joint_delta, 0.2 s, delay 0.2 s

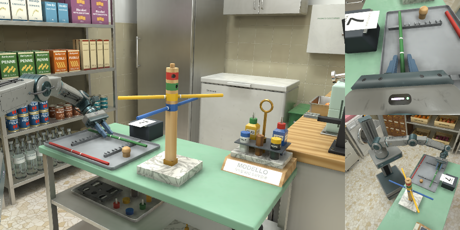R joints -53 79 1 36 132 -92 124, 578 417 29, 39 -69 -61, -87 -49 0, 26. Torso joints 511. Base. Camera 261 -908 482, 42 87 -26, 90 -43 2

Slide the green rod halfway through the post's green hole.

R500501500497500500499483 B500500500
